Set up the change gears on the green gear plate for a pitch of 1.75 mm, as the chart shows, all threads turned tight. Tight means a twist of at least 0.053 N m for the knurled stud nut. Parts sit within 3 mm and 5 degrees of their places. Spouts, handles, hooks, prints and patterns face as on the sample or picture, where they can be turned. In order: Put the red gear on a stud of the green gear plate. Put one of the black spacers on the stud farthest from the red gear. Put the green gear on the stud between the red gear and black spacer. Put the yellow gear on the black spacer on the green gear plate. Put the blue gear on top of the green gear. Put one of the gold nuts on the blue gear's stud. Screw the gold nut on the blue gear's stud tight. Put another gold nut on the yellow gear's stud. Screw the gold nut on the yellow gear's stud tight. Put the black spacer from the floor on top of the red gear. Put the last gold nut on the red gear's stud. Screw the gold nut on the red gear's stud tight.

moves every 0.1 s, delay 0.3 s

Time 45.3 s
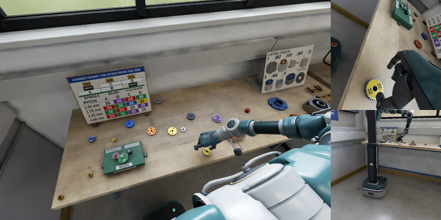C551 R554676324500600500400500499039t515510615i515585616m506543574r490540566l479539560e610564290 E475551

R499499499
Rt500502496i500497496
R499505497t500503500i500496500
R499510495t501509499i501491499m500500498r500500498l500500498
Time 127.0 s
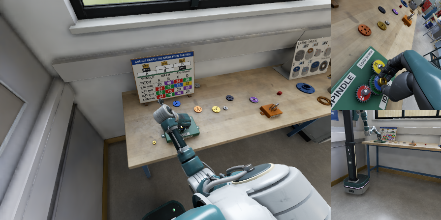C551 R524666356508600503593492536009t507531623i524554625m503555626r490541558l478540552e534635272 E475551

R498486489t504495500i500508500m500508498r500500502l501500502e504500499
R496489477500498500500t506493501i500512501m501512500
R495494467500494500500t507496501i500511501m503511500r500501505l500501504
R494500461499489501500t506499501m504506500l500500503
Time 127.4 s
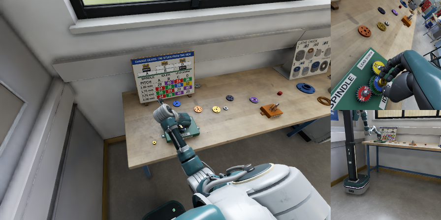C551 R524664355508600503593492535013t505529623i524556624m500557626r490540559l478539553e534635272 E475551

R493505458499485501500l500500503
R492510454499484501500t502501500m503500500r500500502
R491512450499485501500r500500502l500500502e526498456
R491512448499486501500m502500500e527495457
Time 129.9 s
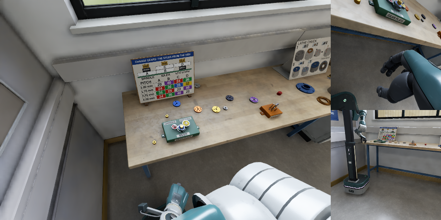C551 R509678269500600500537500593030t515524624i524569625m506569626r490541566l478539559e575617215 E475551

R497493502t500501500i499500500m500499500
R492486505500497500500
R484484511500486500500
R476488517501472500500
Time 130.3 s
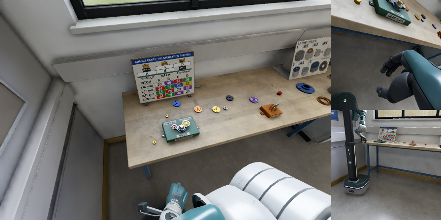C551 R508678269500600500537500593030t515524624i524569625m506569626r490541566l478539559e575618215 E475551

R469493523501460500500e519510551
R465497527501452500500e522509568
R466500531501448500500e522504580
R468501534501447500500e520496588
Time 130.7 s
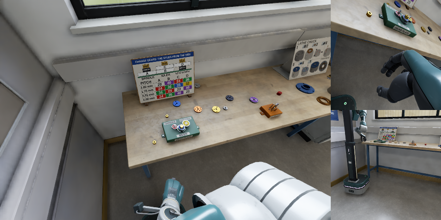C551 R503672274500600501517499599029t515525624i523569625m506569625r490541566l478539559e576620221 E475551

R471502536501447501500e517485595
R475502537501448502500e512474597
R483501535500452502500
R488500532500457501500
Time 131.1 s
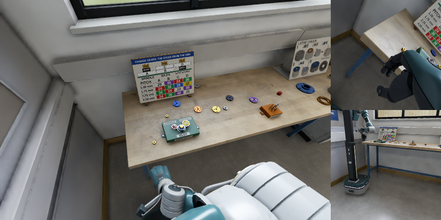C551 R488672286499600502447498585028t515525624i523569625m506569625r490541566l478539559e584622252 E475551

R492500530500462501500
R495500527499467501500
R498500526499470501500
R499500525499471501500
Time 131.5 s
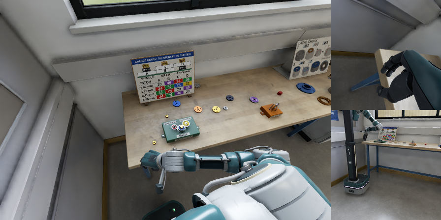C551 R480672300496600502405496530028t515525624i523569625m506569625r490541566l478539559e586610288 E475551

R500500526499471501500
R501500527499470501500
R502499526499470501500
R503499528499468501500
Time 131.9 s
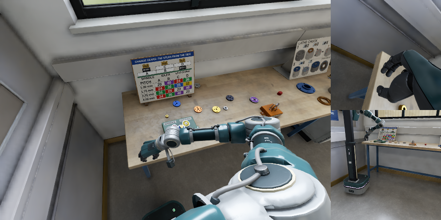C551 R479673311495600499401495485028t515525624i523569625m506569625r490541566l478539559e580597309 E475551

R507500535499461501500
R508499538499459501500
R506498531499466501500
R505499519500477501500
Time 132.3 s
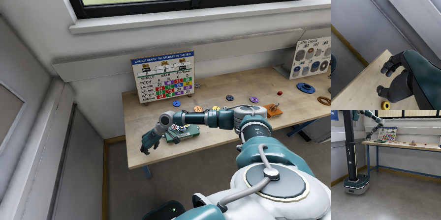C551 R481673323495600496417494444028t515525624i523569625m506569625r490541566l478539559e570594316 E475551

R504500507500489500500
hold
hold
hold
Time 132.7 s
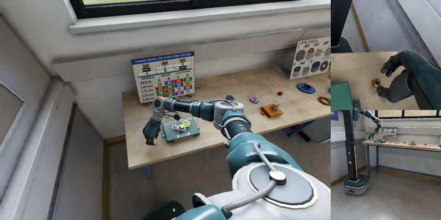C551 R484673336495600492453491412028t515525624i523569625m506569625r490541566l478539559e555595322 E475551

hold
hold
R499499498
R499499497
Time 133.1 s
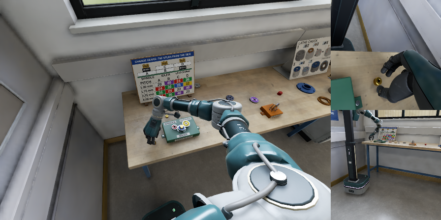C551 R484673337496600492456491411028t515525624i523569625m506569625r490541566l478539559e554595322 E475551

hold
R500500498
hold
hold
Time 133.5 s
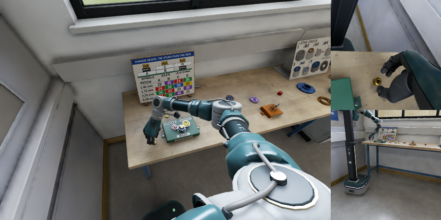C551 R484673337496600492455491411028t515525624i523569625m506569625r490541566l478539559e554595322 E475551

R498503497
R496508495
R495511494
R496512495
R498512496
R499511497
